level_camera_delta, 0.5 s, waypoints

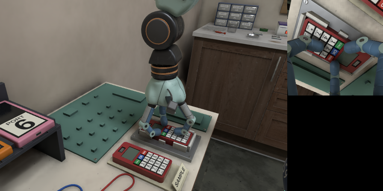R 77 325 431, 12 99 -5, -89 14 44, 37, tips 0 -29 132, 22 12 130, -23 12 130. Base. Camera 345, 3 46 89, 100 -6 0

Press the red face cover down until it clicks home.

R500516500500500500508t500500501i505505504m496504504 B499500500
